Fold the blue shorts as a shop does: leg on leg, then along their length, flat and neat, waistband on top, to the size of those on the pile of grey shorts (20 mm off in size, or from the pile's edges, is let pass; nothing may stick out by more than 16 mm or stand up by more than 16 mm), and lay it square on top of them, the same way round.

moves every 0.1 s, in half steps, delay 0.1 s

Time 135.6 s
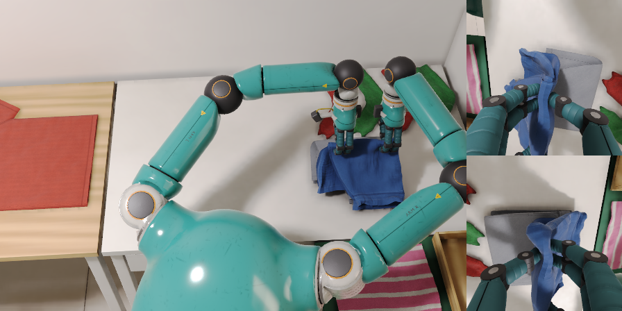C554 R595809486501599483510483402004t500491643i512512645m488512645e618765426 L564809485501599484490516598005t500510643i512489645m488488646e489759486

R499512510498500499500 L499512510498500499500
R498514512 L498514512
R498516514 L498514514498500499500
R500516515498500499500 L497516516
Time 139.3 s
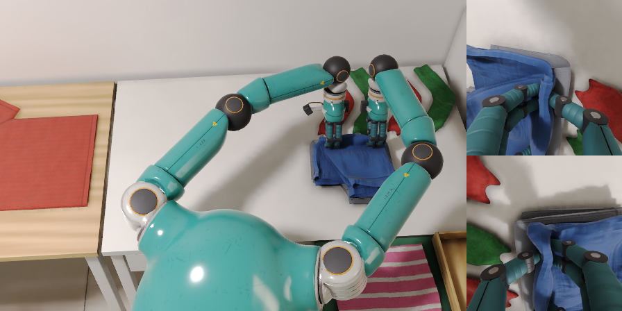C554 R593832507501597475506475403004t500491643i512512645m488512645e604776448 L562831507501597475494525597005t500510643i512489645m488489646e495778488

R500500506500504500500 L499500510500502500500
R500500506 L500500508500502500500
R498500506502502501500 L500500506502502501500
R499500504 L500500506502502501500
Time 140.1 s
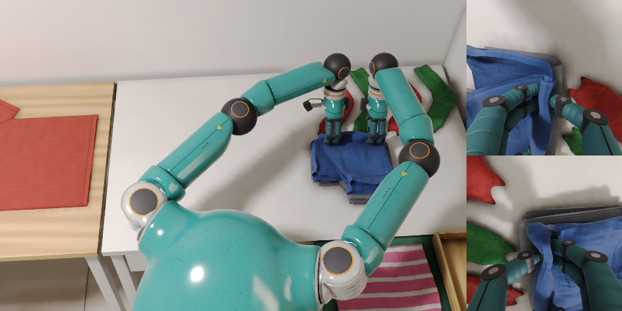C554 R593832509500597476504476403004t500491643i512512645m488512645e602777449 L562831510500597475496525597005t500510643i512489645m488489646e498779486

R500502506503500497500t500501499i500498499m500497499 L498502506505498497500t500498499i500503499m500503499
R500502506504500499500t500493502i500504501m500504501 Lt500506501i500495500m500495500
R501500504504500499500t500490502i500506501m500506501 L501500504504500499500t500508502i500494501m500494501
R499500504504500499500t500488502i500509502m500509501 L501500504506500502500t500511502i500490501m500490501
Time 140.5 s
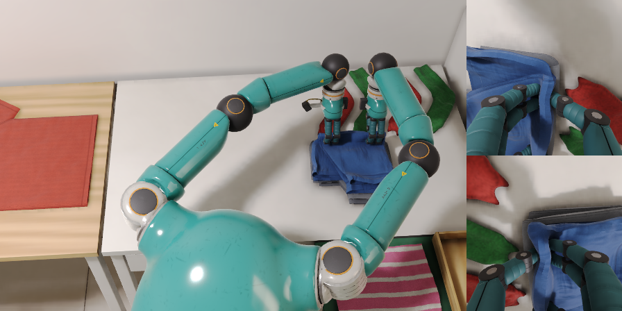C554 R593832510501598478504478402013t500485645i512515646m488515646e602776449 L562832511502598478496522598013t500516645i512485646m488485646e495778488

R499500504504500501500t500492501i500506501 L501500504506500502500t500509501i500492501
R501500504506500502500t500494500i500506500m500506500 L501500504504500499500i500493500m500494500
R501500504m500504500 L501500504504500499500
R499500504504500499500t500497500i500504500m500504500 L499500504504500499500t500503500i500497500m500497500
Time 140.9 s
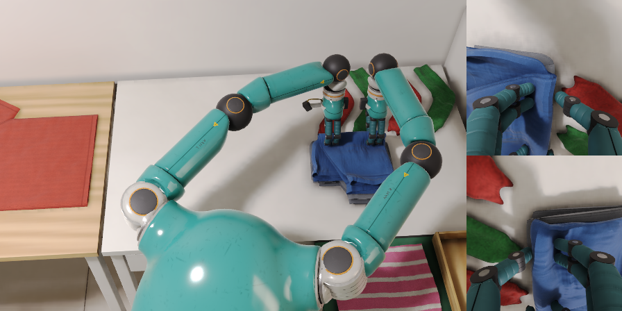C554 R593832511501598482504482402029t500476645i512522646m488522647e603776448 L562832512501598482496518598030t500524646i512477646m488477646e495777488

R499500504504500499500t500496500i500504500m500504500 L499500502504500501500t500504500i500496500m500496500
R501500504506500502500 L501500504504500501500
R501500504506500502500t500496500i500504500m500504500 L501500504504500499500t500503500i500496500m500496500
R499500504504500499500t500497500 L500498506504500499500t500503500i500497500m500496500
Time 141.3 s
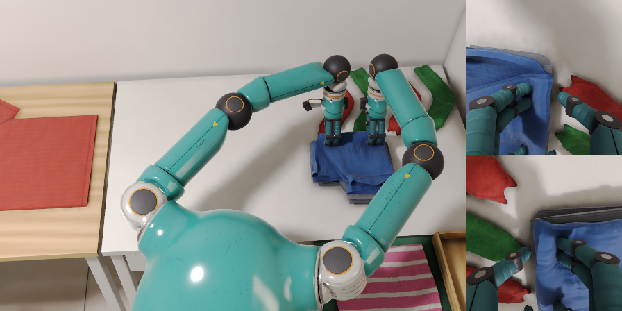C554 R593832512501599486504486401037t500472645i512526646m488526647e605776447 L562832513501599485496515599037t500528646i512474646m488474646e494776488

R499500504504500499500t500496500i500504500m500504500 L498498506504500499500t500503500i500496500m500496500
R501498504504500501500i500504500m500504500 L499500502506500502500t500503500i500496500m500496500
R501500504504500501500 L501500502
L502500501502500501500
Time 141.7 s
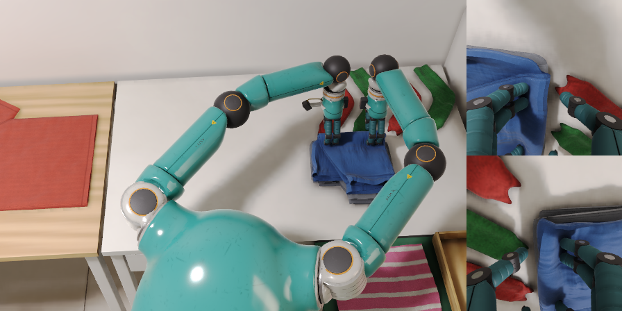C554 R593832513501599488504488401045t500468645i512530646m488530647e605776447 L562831514501599489496511599044t500531646i512470646m488470647e494776489

R500500500 L499500502
hold
hold
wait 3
L499500498
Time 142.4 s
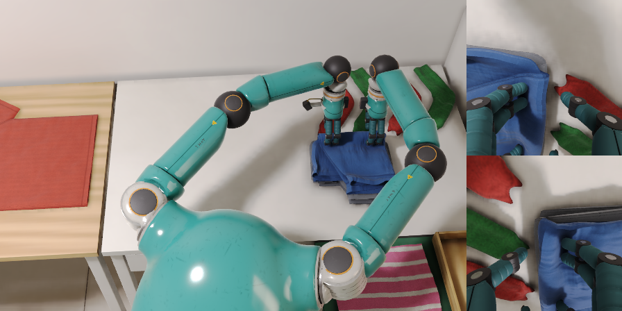C554 R593832513501599489504489401046t500468645i512531646m488531647e605776446 L562831514501599489495511599046t500532646i512469646m488469646e494776489

hold
hold
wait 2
R500492500502500501500 L501492498
R501484498502500499500 L501484498502500499500
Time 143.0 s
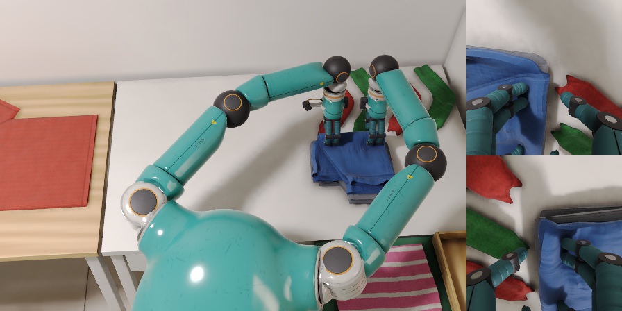C554 R593832513501599489504489401046t500468645i512531646m488531647e606776446 L561831514501599489495511599046t500532646i512469646m488469646e493775489

R501478498502500499500 L501478496504500499500
R501478496502500501500e502482492 L499478496
R502476494504500501500 L500478494504500501500
R502476492504500499500 L498476491
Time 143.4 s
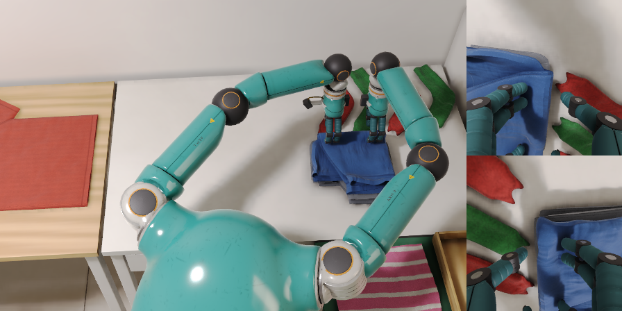C554 R593827513501600491504491400046t500468645i512531646m488531647e607772444 L562827513501600491496509600046t500532646i512469646m488469646e492772489

R501478490504500499500 L498476487504500501500
R502480488504500501500 L499478483504500499500
R505480483504500501500 L498480479504500499500
R505482476504500501500 L497482474504500501500
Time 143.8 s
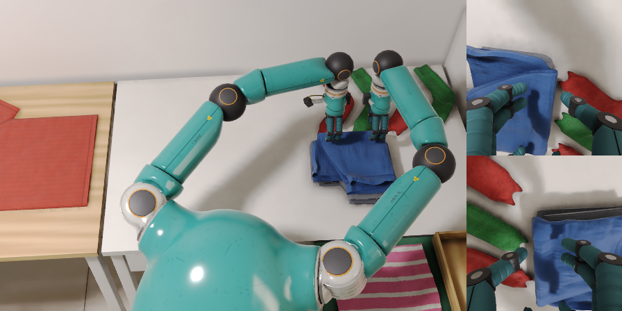C554 R593823511501600494504494400046t500468645i512531646m488531647e609771442 L561822510501600494496506600046t500532646i512469646m488469646e491768489

R507482471504500501500 L496482470
R507484469 L496484465502500499500
R507488469502500499500 L496488465504500499500
R507492469504500499500 L498492466
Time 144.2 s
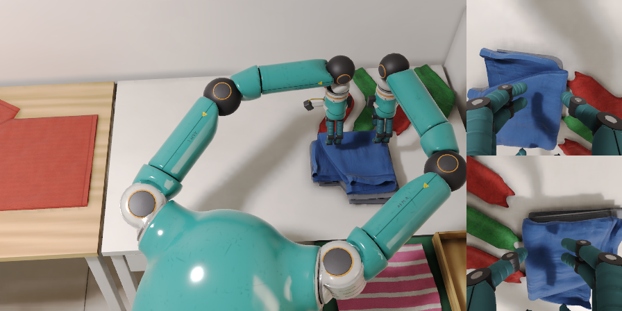C554 R595819504500600497504497400046t500468645i512531646m488531647e615769434 L560818503501600498496502600046t500532646i512469646m488469646e487763490

R507494469 L497494468502500501500
R505496468 L497496468
R505496470500500500500 L498496470
R504496472 L498496470
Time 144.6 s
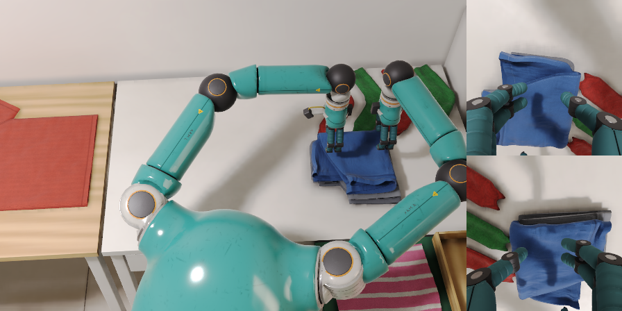C554 R596817497501600499504499400046t500468645i512531646m488531647e619768427 L560817496500600499496501600046t500532646i512469646m488469646e485760490

R504498474502500501500 L500496473500500500500
R503498476e511494476 L499498475502500501500
R502498478e508492479 L499500477
R501500482 L499500481e500488494
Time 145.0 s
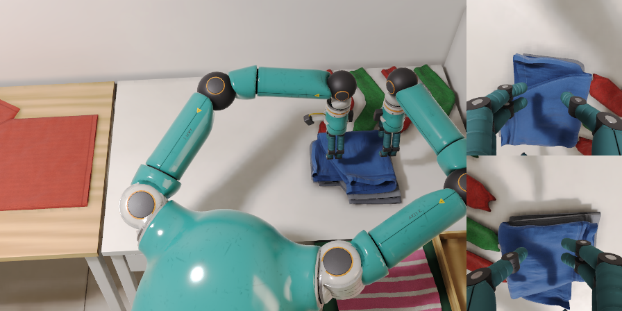C554 R597817492501600500504500400046t500468645i512531646m488531647e621768423 L560816491500600500496500600046t500532646i512469646m488469646e485759489

R501500490 L499500489
hold
hold
hold
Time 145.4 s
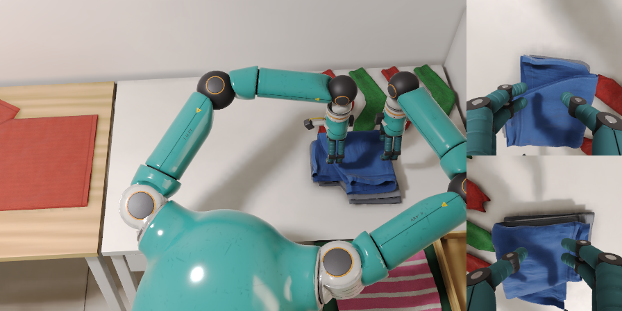C554 R597817490500600500504500400046t500468645i512531646m488531647e622767420 L559816488500600500496500600046t500532646i512469646m488469646e485757488

R502502501t500497500i500503500m500503500 L500502500
R504504501t500496500i500504500m500504500 L500504500502500501500
R504506501t500494500i500506500m500506500 L500506500504500499500
R504506501t500496500i500503500m500504500 L499506498504500499500
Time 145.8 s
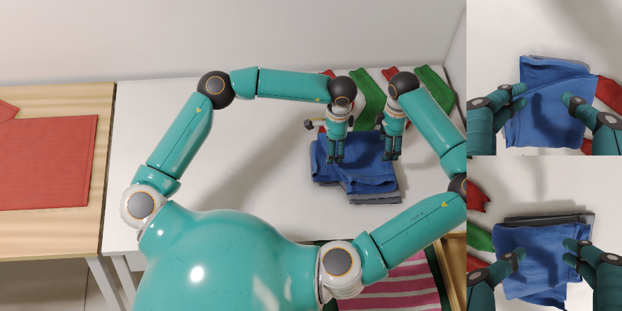C554 R597817490500600500504500400053t500465645i512535646m488535647e622768420 L559817488500600502496498600046t500532646i512469646m488469646e485757488

R502506501t500494500i500506500m500506500 L498506499504500501500
R504506501498500499500t500496500i500504500m500504500 L498508499504500501500
R504508501t500494500i500507500m500506500 L499508498506500500500
R504508501t500496500i500504500m500504500 L498508499506500500500
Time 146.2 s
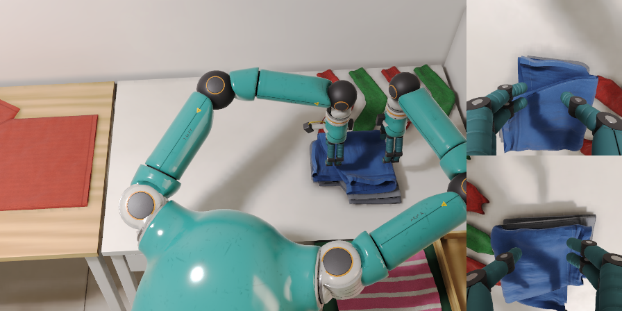C554 R598819490501600499504499400064t500459645i512540646m488540647e622768421 L559819488500600506496494600046t500532646i512469646m488469646e485757488

R502508501499498502500t500493500i500507500m500507500 L498508499506500500500
R502508501t500496500i500503500m500504500 L499510498
R502508501498500499500t500493500i500507500m500507500 L500510500506500502500
R502508501t500496500i500504500m500504500 L498512499506500502500
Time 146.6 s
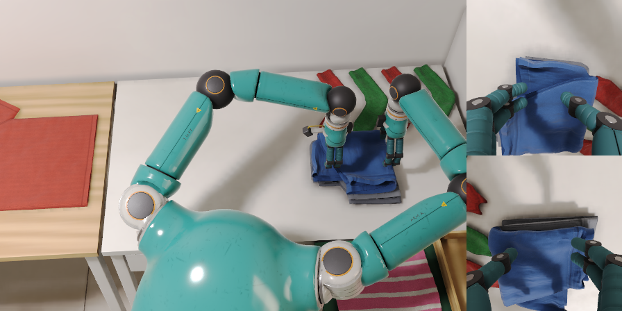C554 R599820490500600499505499400076t500453645i512546647m488546647e623769421 L559821488500600510496490599046t500532646i512469646m488469646e485757488

R502510501t500493500i500507500m500507500 L499512498506500500500
R501510502t500497500i500503500m500503500 L498512499506500500500
R499510502t500493500i500507500m500507500 L498510499506500500500
R500510500t500498500i500503500m500503500 L498512499506500500500
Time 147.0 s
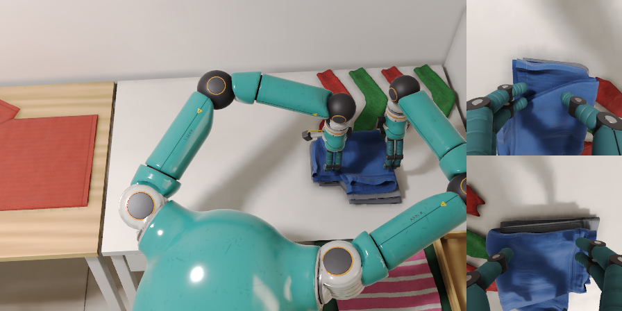C554 R599822491500600498505498400087t500447646i512551647m488551647e623770421 L558823488499599514496486599046t500532646i512469646m488469646e485757488

R500510500t500493500i500508500m500508500 L498512499506500500500
R502510501t500498500i500502500m500502500 L499514498
R500512500t500492500i500508500m500508500 L500514500504500501500
R500512500t500497500i500503500m500502500 L500516500504500501500
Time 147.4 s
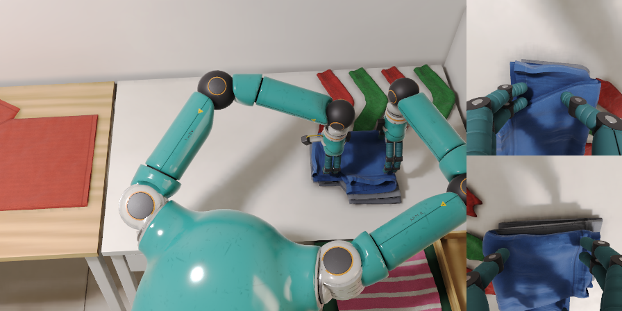C554 R599825491500600498505498400099t500441646i512558647m488558647e623771421 L558826488499598518496482598046t500532646i512469646m488469646e486757488

R500510500t500491500i500508500m500508500 L498514499504500501500
R500510500t500497500i500502500m500502500 L498514499
R500510500t500492500i500508500m500508500 L498512499502500499500
R500510500498500501500t500498500i500503500m500503500 L496508499
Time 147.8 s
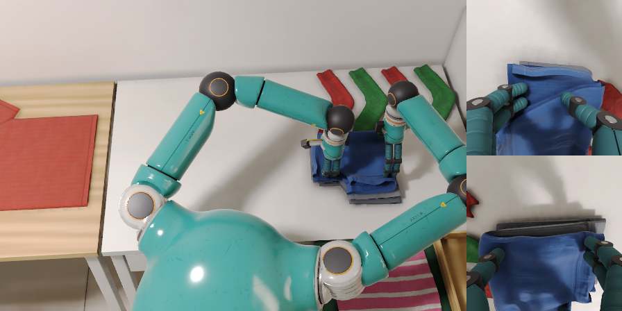C554 R599827491500600498505498400113t500434646i512564647m488564647e623772421 L558829487499598520496480598046t500532646i512469646m488469646e486757488

R500510500t500494500i500508499m500508499 L492504500
R499508502500500500500t500498500i500503500m500503500 L487504500
R500508500t500494500i500506500m500506500 L485504500
R500508500m500504500 L487504500
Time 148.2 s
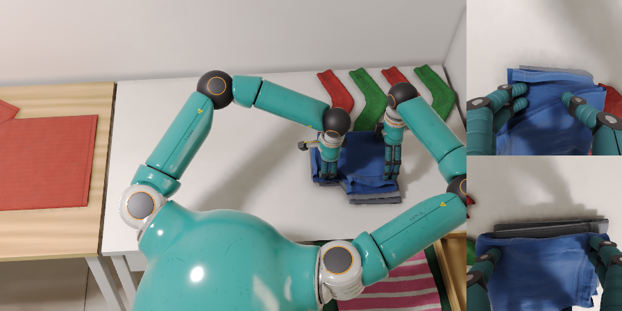C554 R599829491500600498505498400126t500429646i512571647m488571647e623772422 L555830487500598521496479598046t500532646i512469646m488469646e484757489

R500508500 L490504499
R500508500t500498500 L490504499
R500508500t500498499 L490502499
R500506500 L492502500
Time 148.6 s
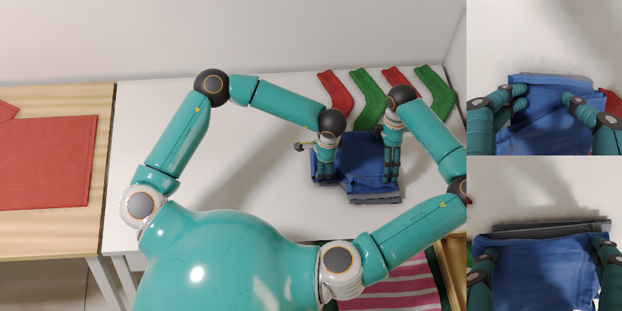C554 R599831491500600498505498400126t500425646i512574647m488574647e623773422 L553831487500598521495479598046t500532646i512469646m488469646e482757490

L496502501
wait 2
Li500500501
hold
R500502500 L500504500
R500506500 L500506500
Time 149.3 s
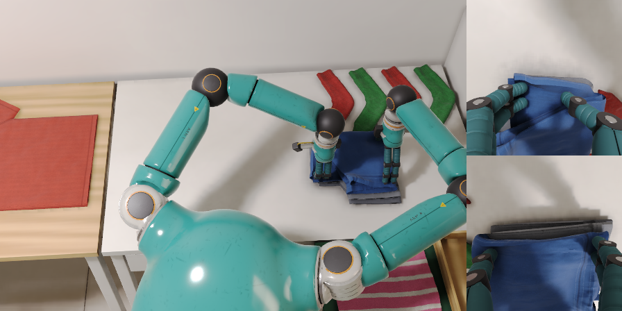C554 R599831491500600498505498400126t500425645i512574647m488574647e623773422 L553831487500598521495479598046t500532646i512469647m488469646e482757490

L500506500
R499506502 L499506502
R499506502 L499506502
R500506500 L499506502m500500501
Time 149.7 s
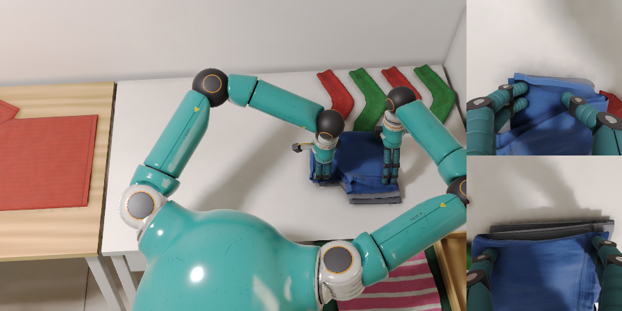C554 R599832491500600498505498400126t500425645i512574647m488574647e623774422 L553832488500598521496479598046t500532646i512469647m488469646e482757490

R500506500 Li500500499
L499504502
R500504500t500501500 L499506502
R500506500
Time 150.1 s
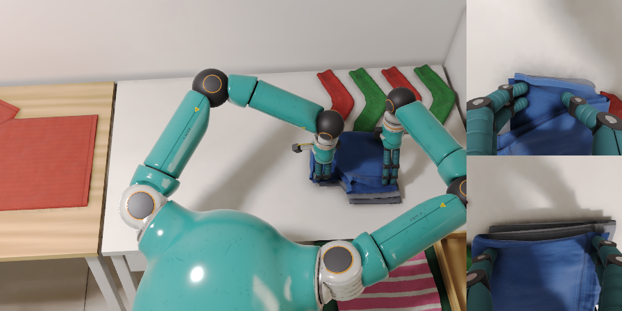C554 R599833491500600498505498400126t500425645i512574647m488574647e624774422 L552833488500598520496480598045t500532646i512469646m488470647e482758490

Ri500501499 L500504500m500499500
R502504501 L500504500
R502506501t500499500 L499506502
R500506500
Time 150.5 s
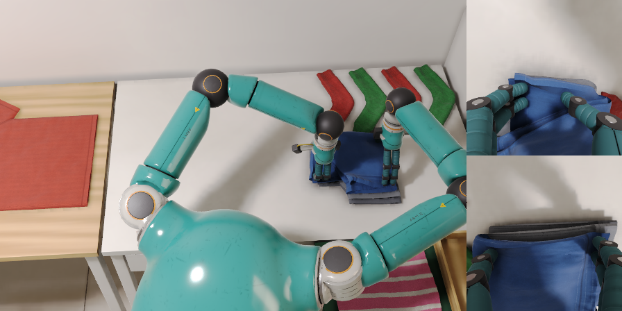C554 R599834491500600498505498400126t500425645i512574646m488574647e624774422 L552833488500598520495480598045t500532646i512470646m488470647e482758490

L501504502m500498500
R500506500m500500499 L501504502i500499501
L499506502
Ri500500501 Li500499501
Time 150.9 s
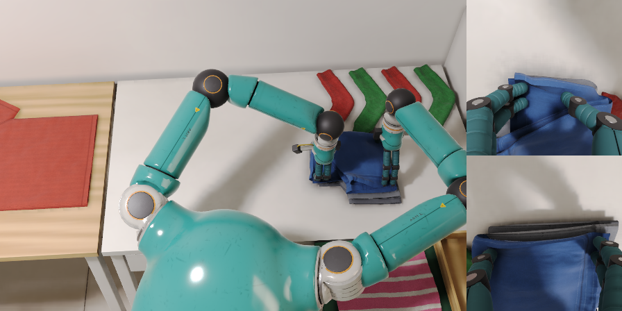C554 R599834491500600498505498400126t500424645i512575646m488574646e624774422 L553834488500598520496480598045t500532646i512469647m488469646e482758491

R500504500t500500501
Ri500499501
Li500499500m500498501
Rt500501500m500500501
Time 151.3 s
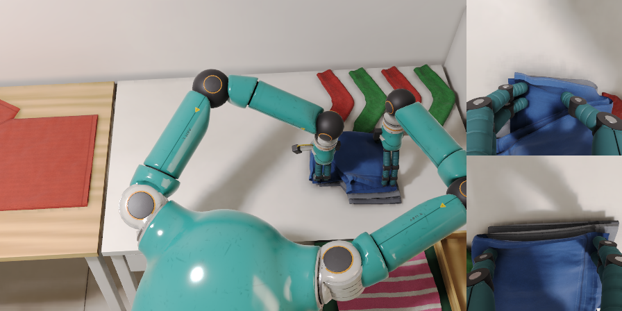C554 R599834491500600498505498400126t500425646i512574647m488574646e624774422 L553834488500598520495480598045t500532646i512469647m488469646e482758491

Ri500499500
hold
Rt500500499
Lm500498501
R500500500 L499500502i500498500
R502492501 L500492500499500502500
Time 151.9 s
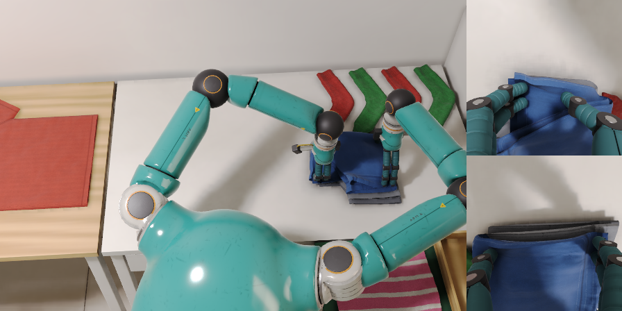C554 R599834491500600498505498400126t500425645i512574647m488574647e624775422 L553834488500598520495480598046t500532646i512469647m488469647e482758491

R502486501 L502484501
R500482500 L502480501498502501500
R500478500 L504476499i500501500m500499500
R501474498 L504474501498500501500m500501499
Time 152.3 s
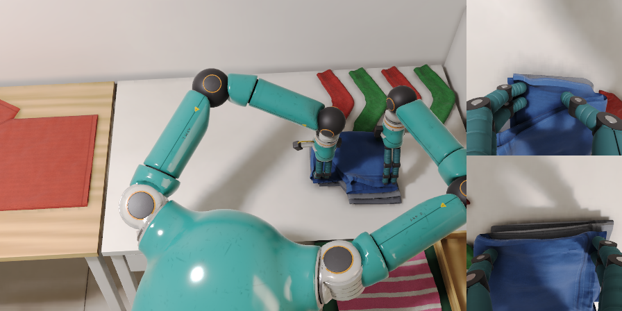C554 R599830491500600498505498400126t500425645i512574647m488574647e623773422 L553830488499598519496481598047t500532646i512468647m488468647e482757490

R499474498500502500500 L506474500496500501500
R498474499 L506476500492500500500
R498476499500500500500 L508476502492500500500
R496476499502500501500 L510478503492498500500
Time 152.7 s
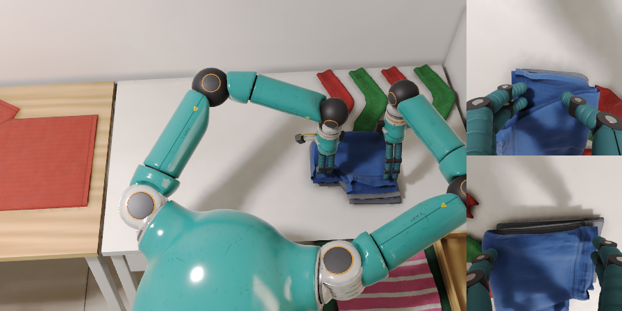C554 R599825490500600498504498400126t500425645i512574647m488574647e623772422 L554824488499599514496486599046t500532646i512469647m488469646e482756490

R494478498 L510480501494500500500
R492480498 L508482500494500500500
R494482498 L508484500494500498500
R494484498 L508488500496500499500
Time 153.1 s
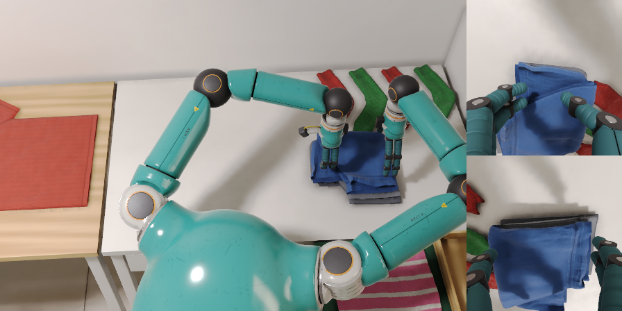C554 R598821490500600499504499400126t500425645i512574647m488574647e623770421 L556820488499600509496491599046t500532646i512469647m488469646e483756489

R496490499502500501500 L506492502498500499500
hold
L500500500
hold
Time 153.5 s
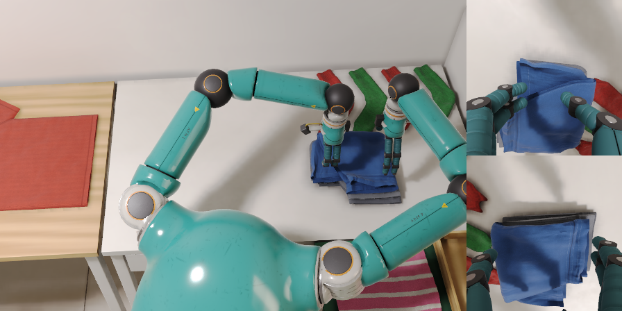C554 R597819490500600500504500400126t500425645i512574647m488574647e623770421 L557819488499600508496492600046t500532646i512469647m488469646e483756489

Rt500502501i500498500m500498500 Lt500502500i500499500m500499500
R502500501t500504502i500498501 L502500501500498500500t500504500i500497500m500497500
R503500503t500502500i500499500m500500499 L506500502498496499500t500502500i500499500m500499500
R505502504t500504500i500496500m500496500 L508500502498496499500t500506500i500494500m500494500
R507502504501498498500t500503499 L510502503498496499500t500501500i500499500m500498500
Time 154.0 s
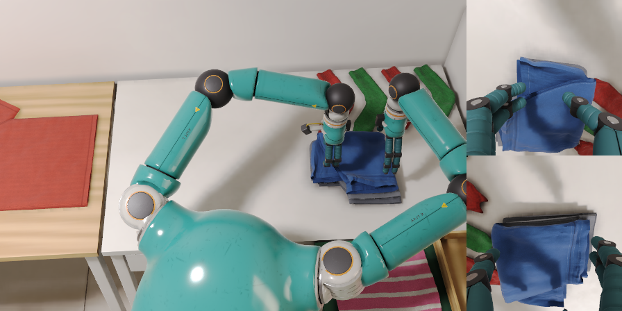C554 R598819490499600499504499400125t500429646i512571647m488572647e623770421 L558819488499600507494493600051t500535646i512466647m488467646e484757489

R507502504t500504500i500496500m500495500 L510500501498494499500t500507500i500492500m500492500
R507504504t500503500i500497500m500496500 L510500501498494501500t500501500i500498500m500498500
R507504504t500503500i500496500m500496500 L510500503498494499500t500509500i500491500m500492500
R505504504t500504500i500495500m500495500 L510502503498492499500t500502500i500499500m500499500
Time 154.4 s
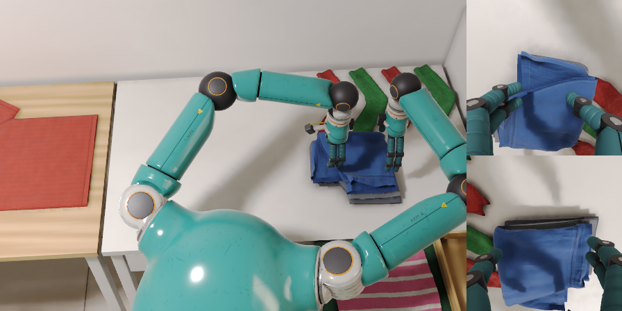C554 R599820491500600500505500400115t500433646i512566647m488565647e623770421 L560819489499600505490495599062t500540646i512461647m488461647e486758488

R503504503t500508499i500492499 L512502503498492499500t500509500i500491500m500491500
R504506501t500504499i500496499m500495499 L512502503498492499500t500502500i500498500m500498500
R504508501t500508500i500497500 L512500503496492499500t500509500i500490500m500490500
R502508501t500507500i500495500m500495500e501498496 L510500503496492499500t500502500i500498500m500498500
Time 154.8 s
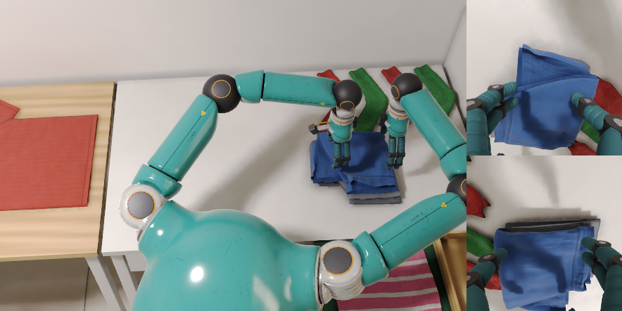C554 R600821492500600500505500400103t500439645i512559647m488560647e623771422 L562819489499600504484496599073t500546646i512456647m488456647e488759487

R501510502t500508500m500495500e500498500 L510502503498492499500t500509500i500491500m500490500
R501510502t500507500i500494500m500493500 L510502503498490499500t500502500i500498500m500498500
R502512501t500506500i500495500 L510502501496490499500t500509500i500491500m500491500
R502512501t500506500i500494500m500493500 L510504503496492499500t500503500i500499500m500499500
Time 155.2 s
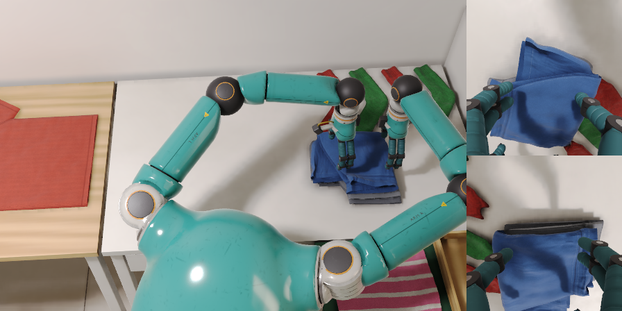C554 R600823492500600500505500400086t500449645i512553647m488553646e623771422 L565820490500600501476499597088t500553646i512448647m488448647e491760486

R502512501t500506500m500494500 L510504503498492499500t500509500i500491500m500491500
R499514502t500506500i500494500m500493500 L510502503498490499500t500504500i500499500m500499500
R500514500t500506500i500495500m500495500 L510504503498492499500t500508499i500492499m500492499
R500512500t500506500i500494500m500495500 L508508502498496499500t500504499i500499499m500499499
